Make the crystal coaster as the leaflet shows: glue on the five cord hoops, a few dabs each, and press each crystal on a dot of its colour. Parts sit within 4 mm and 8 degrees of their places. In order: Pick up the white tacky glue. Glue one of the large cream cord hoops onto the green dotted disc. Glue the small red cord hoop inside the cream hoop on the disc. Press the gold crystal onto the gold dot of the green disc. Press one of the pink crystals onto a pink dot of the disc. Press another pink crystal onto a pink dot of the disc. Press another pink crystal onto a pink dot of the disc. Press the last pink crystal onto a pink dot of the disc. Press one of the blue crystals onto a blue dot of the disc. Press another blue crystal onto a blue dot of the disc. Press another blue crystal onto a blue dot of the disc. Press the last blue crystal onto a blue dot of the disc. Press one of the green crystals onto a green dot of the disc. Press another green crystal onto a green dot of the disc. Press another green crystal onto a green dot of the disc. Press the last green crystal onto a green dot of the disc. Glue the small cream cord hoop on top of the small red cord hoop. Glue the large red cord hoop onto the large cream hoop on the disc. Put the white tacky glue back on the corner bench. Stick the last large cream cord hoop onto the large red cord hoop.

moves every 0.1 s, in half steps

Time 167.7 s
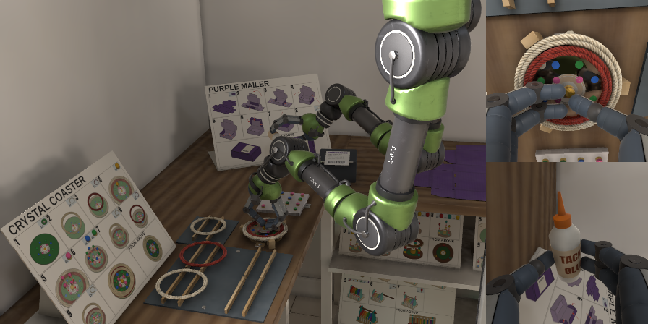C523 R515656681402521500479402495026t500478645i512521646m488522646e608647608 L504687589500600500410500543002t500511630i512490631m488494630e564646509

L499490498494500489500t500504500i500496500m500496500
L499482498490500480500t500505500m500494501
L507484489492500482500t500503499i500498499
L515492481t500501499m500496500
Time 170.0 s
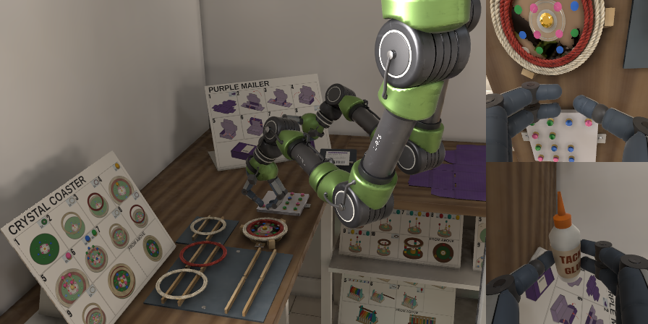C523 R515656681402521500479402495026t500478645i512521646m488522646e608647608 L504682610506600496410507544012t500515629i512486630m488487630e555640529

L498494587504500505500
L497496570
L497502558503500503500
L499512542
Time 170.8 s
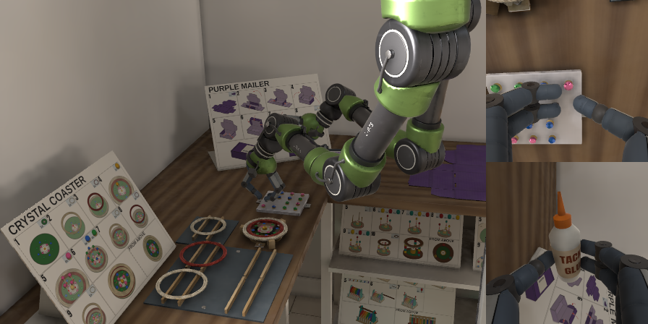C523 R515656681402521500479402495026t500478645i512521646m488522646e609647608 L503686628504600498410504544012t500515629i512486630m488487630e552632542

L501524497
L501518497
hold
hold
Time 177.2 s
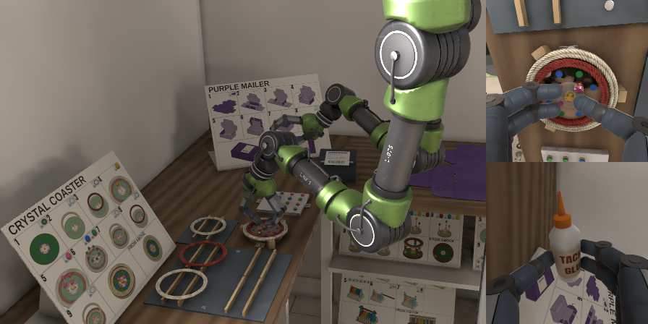C523 R515656681402521500479402495026t500478645i512521646m488522646e608647608 L503683587509599496411510544013t500516631i512486631m488486630e561646511

L562488598504500507500t500499499
L569492606504500507500t500499499
L569492610504500507500
L568494609504500505500
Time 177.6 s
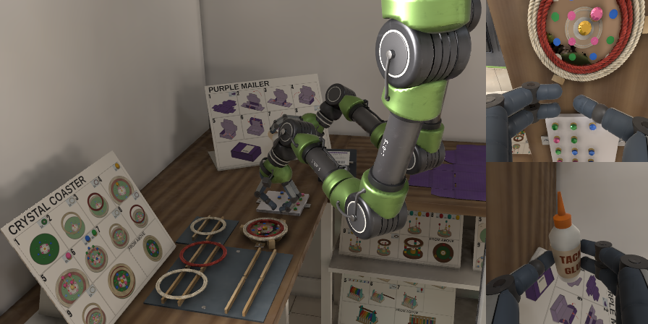C523 R515656681402521500479402495026t500478645i512521646m488522646e608647608 L514682605505600497410505544012t500515630i512486631m488486630e561644520

L566494601504500505500
L561494592504500505500
L551494576504500505500
L541496565
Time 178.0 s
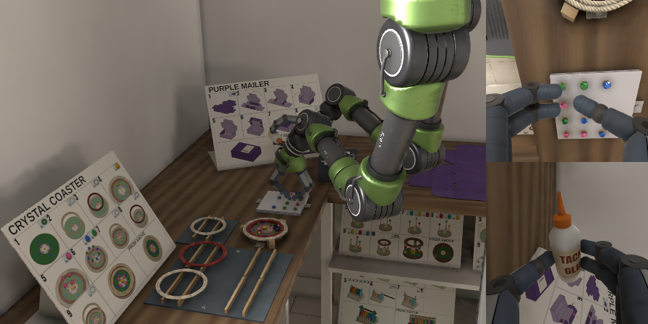C523 R515656681402521500479402495026t500478645i512521646m488522646e608647608 L524681620502600499410502544012t500515630i512486631m488486630e562640530

L533502552503500503500
L528510542503500503500
L519520527
L513528515
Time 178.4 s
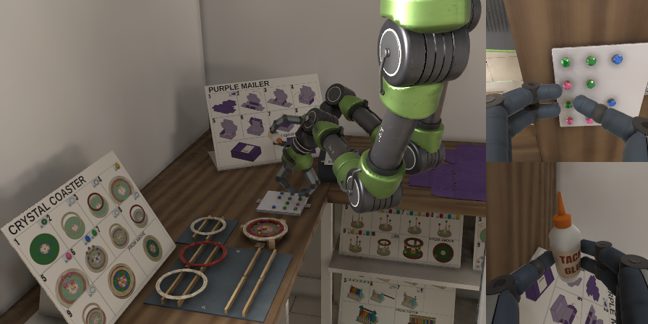C523 R515656681402521500479402495026t500478645i512521646m488522646e608647608 L528684628500600500410500544012t500515630i512486631m488486630e563638536

L506532505
L502530499
L501526497
L499520498
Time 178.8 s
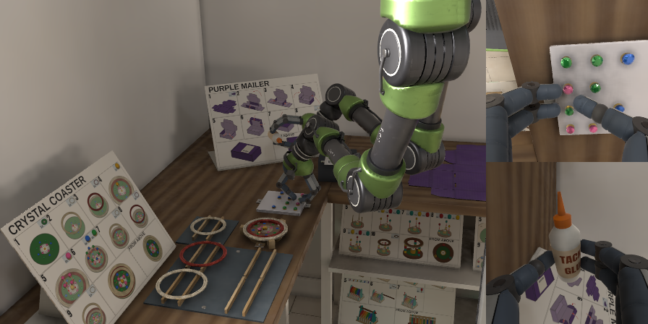C523 R515656681402521500479402495026t500478645i512521646m488522646e608647608 L528689628500600500410500544012t500515630i512486631m488486630e563638536

L501514497
hold
hold
hold
Lt500495500i500504500m500504500
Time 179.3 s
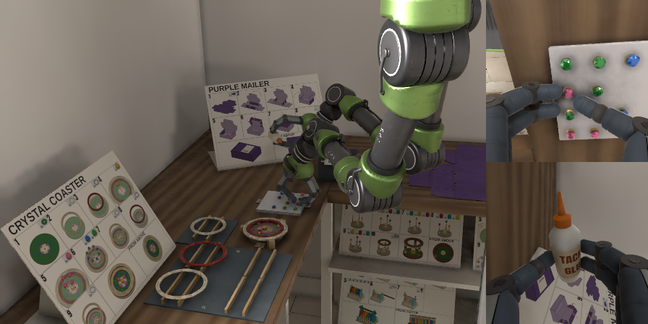C523 R515656681402521500479402495026t500478645i512521646m488522646e608647608 L528690628500600500410500544012t500515630i512486631m488486630e563638536

L499498498i500505500m500505500
Lt500495500i500505500
Lt500495500i500505500m500505500
Lt500495499i500500499m500505500
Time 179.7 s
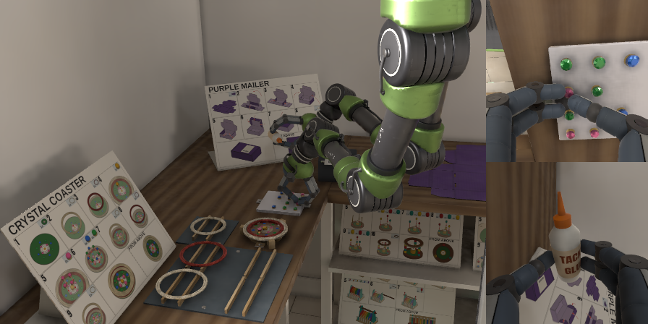C523 R515656681402521500479402495026t500478645i512521646m488522646e608647608 L528690628500600500410500544001t500509630i512490632m488492631e563638536

Lt500497500i500501499m500502500
L501496497t500498498i500503498m500500499
L501492497t500498498i500505498
L501484497t500497498i500506498m500501499
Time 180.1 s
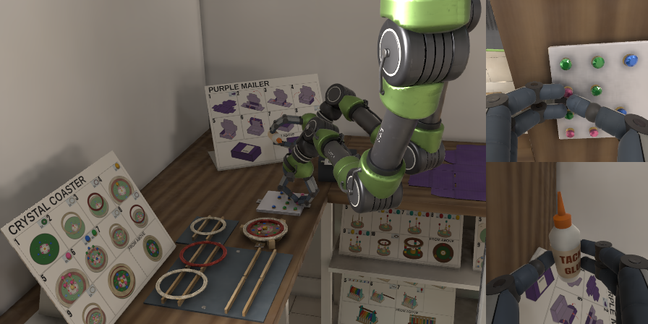C523 R515656681402521500479402495026t500478645i512521646m488522646e608647608 L528690628500600500410500544000t500508630i512489632m488493630e563638536

L501478497
L501480497
hold
hold
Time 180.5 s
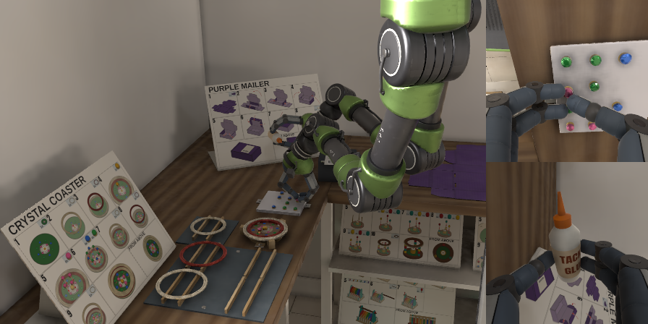C523 R515656681402521500479402495026t500478645i512521646m488522646e608647608 L528687628500600500410500544000t500508630i512489632m488495629e563638536

hold
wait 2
L484476476
L465460450
L442460422
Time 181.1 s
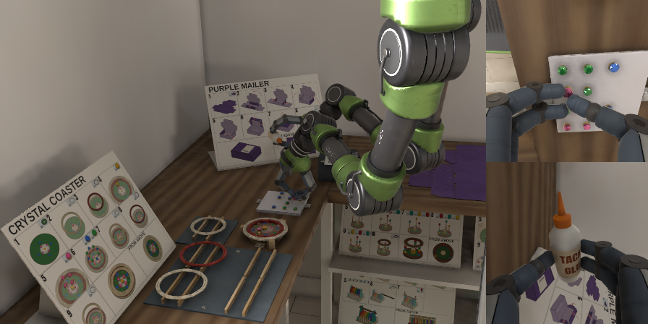C523 R515656681402521500479402495026t500478645i512521646m488522646e608647608 L525683624500600500410500544000t500508630i512489632m488495629e563639534

L430478405
L426490398
L429496401
L437498415
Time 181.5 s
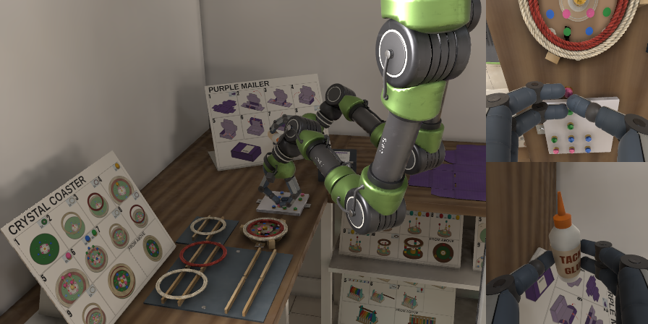C523 R515656681402521500479402495026t500478645i512521646m488522646e608647608 L513681608500600500410500544000t500508630i512489632m488495629e561643523

L448500428
L458500440
L465500448
L469502455
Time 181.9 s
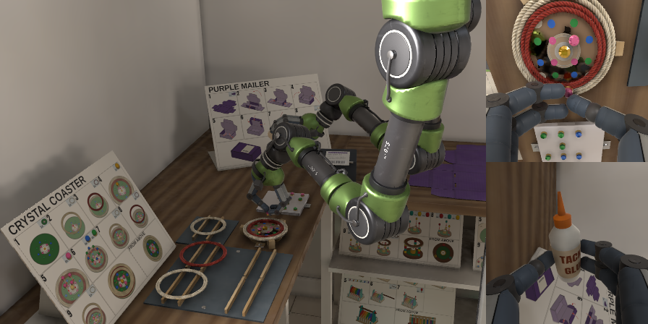C523 R515656681402521500479402495026t500478645i512521646m488522646e608647608 L506681599500600500410500544000t500508630i512489632m488495629e561645516

L473504462
L480514471
L488520481
L494522489
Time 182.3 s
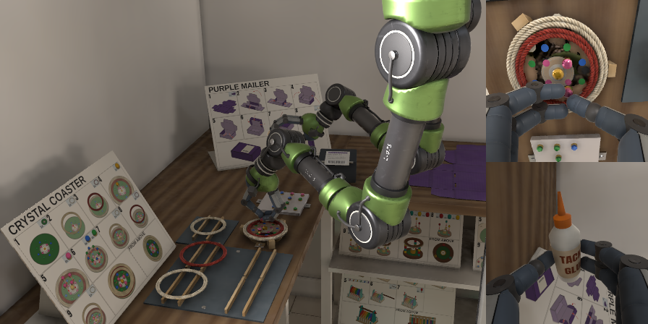C523 R515656681402521500479402495026t500478645i512521646m488522646e608647608 L502684593500600500410500544000t500508630i512489632m488495629e562645513

L498520494
L499514496
hold
hold
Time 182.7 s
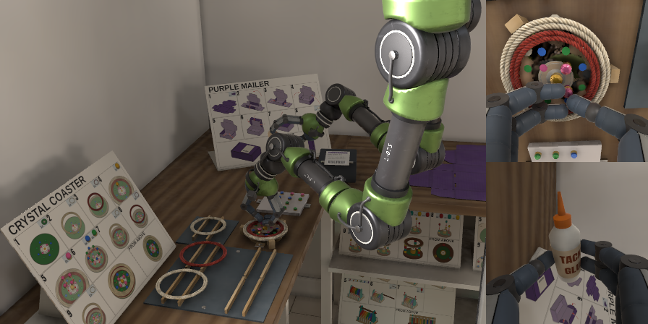C523 R515656681402521500479402495026t500478645i512521646m488522646e608647608 L502686593500600500410500544000t500508630i512489632m488495629e562645513

hold
Lt500498498i500505497
Lt500499499i500502499
Lt500501500i500499500m500499500
L501498497497500499500t500502500i500497500m500497500
L499492498495500491500t500504500i500496500m500496500
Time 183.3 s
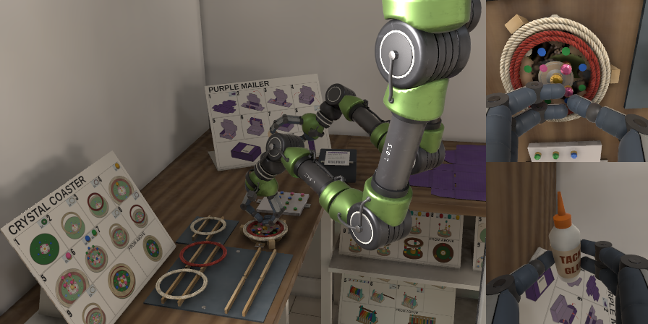C523 R515656681402521500479402495026t500478645i512521646m488522646e608647608 L502686593500600500410500544000t500509630i512489632m488494629e562645513

L501488497490500482500t500506500i500496500m500493501
L507488487492500482500i500498499
L516494478
L516500476i500500499
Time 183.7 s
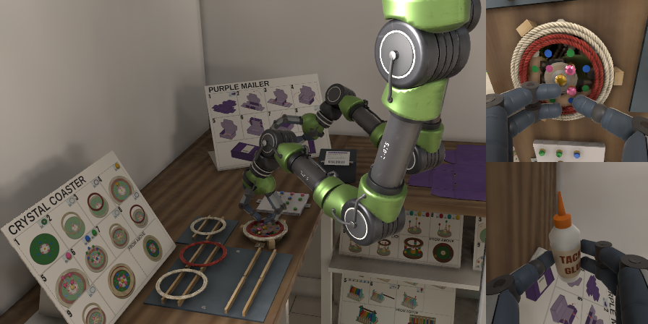C523 R515656681402521500479402495026t500478645i512521646m488522646e608647608 L503685592509599495410510543011t500515630i512486631m488487630e559645515

L512504484
L504508492
L501512497m500499500
hold
